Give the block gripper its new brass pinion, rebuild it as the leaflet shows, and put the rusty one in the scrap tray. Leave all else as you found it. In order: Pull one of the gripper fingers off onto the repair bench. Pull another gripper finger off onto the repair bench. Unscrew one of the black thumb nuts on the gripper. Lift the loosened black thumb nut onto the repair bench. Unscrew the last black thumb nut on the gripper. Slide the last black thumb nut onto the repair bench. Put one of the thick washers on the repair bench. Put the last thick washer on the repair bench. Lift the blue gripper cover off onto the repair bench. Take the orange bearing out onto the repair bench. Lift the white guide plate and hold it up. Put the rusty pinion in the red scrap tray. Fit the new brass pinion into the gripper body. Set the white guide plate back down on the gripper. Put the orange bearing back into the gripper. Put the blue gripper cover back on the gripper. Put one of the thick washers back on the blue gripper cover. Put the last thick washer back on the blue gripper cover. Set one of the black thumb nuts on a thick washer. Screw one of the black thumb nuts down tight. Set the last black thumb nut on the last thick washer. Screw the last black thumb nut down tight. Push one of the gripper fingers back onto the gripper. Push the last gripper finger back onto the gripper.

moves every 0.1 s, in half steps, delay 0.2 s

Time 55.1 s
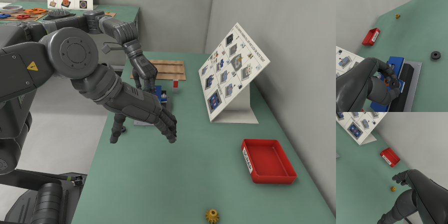C538 R490585335500600500597500524096t515488623i521606624m504606625r487607622l472604602e410540273 L482619429500600501423499564019t516470624i524435625m507437625r490460559l479460553e422580510

L500496502500424498500t500490497i499505498m499505498r500500501
L500498500502466500500t500501500i500499500m500499500r500501501l500501501
L498498502502492500500i500498500
Lt501500500i500498500m501498500
L498498502t501501500i500497500m500498500
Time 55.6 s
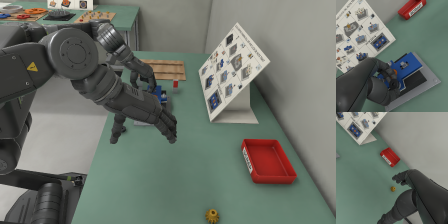C538 R490585335500600500597500524096t515488623i521606624m504606625r487607622l472604602e410540273 L482619429501600500400501500022t515472624i524435625m506436625r491459558l479460552e429586502

Lt500504500i500495500m500494500r500500501l500500501
Lt499507500i500494500m500493500r500500502l501500503
Li500497500m500495500r499499504l501500504
Lt499502500i500499500r499499504
L498498504r500500504l500501504
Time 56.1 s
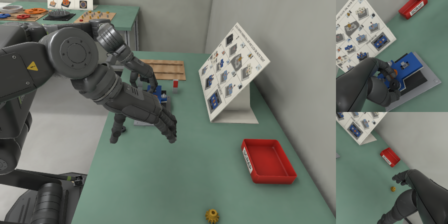C538 R490585335500600500597500524096t515488623i521606624m504606625r487607622l472604602e410540273 L482619429501600500400501500032t516477624i524429625m507430625r491460559l478460554e429586502

L496496519r500501503l500500502
L498496534r500500502l500500502
L512496529r500500502
L525496507
L522498465
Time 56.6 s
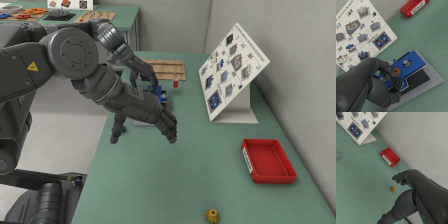C538 R490585335500600500597500524096t515488623i521606624m504606625r487607622l472604602e410540273 L482619431500600500400500500036t515479624i524428625m507428625r490460565l479461559e427586504

L506498433
L472498435
L447496458t508492500
L453498508t503496500
L477498547t501499500e469496542
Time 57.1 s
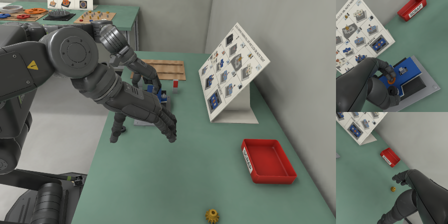C538 R490585335500600500597500524096t515488623i521606624m504606625r487607622l472604602e410540273 L484619424500600500400500500039t513482624i524428625m507428625r490460566l479461560e432586497

L495498571
L499500575m498506499
L521500544t499500500m498506499
L547498502500500502500i499506500m499501500
L545498454
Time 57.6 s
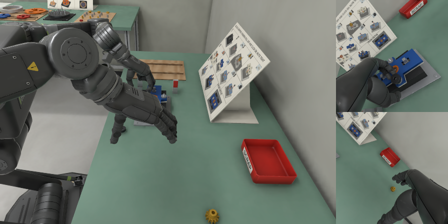C538 R490585335500600500597500524096t515488623i521606624m504606625r487607622l472604602e410540273 L479618433501600500400501500039t516478624i525423626m507427625r490460566l479461560e425586506

L517498425i499500500
L474498435i500499500
L447498462t508492500e510496487
L453498510t503497500
L475496547
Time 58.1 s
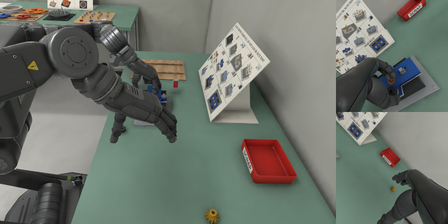C538 R490585335500600500597500524096t515488623i521606624m504606625r487607622l472604602e410540273 L484618424500600500400500500039t513481624i523428625m506428625r490460566l479461560e432586497

L495498571m500501500
L499500575m499507498
L521500544t499500500i499504499m500507498
L546498500i499507499m500501499
L545498454i500502500
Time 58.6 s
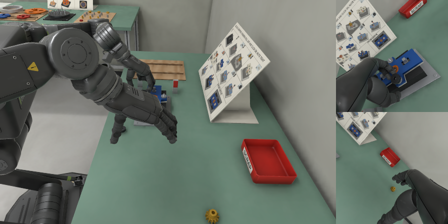C538 R490585335500600500597500524096t515488623i521606624m504606625r487607622l472604602e410540273 L479618433500600500400500500039t516478624i525422626m506427626r490460566l479461560e425586506

L519498427m500499501e545490442
L476498434t502499500i500499500
L447496462t507492500
L451498510
L476496549t501499500
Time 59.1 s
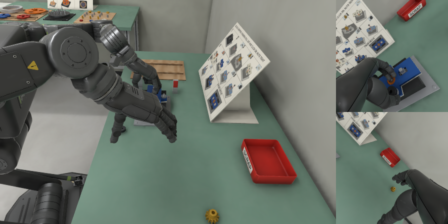C538 R490585335500600500597500524096t515488623i521606624m504606625r487607622l472604602e410540273 L484618424500600500400500500039t513482625i524428625m506428625r490460566l479461560e432585497

L495498571
L499500575m498507498
L521500544m499507498
L547498502i498507499m500501499
L545498454i499502500e543490453
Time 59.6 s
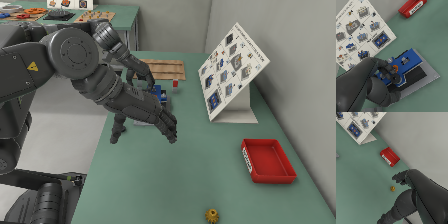C538 R490585335500600500597500524096t515488623i521606624m504606625r487607622l472604602e410539273 L479618433500600500400500500039t515478624i525422626m506427626r490460566l479461560e425586506

L519498427
L476496434t502499500
L447494460t506492499
L451498510t502497500
L476498549t500499500
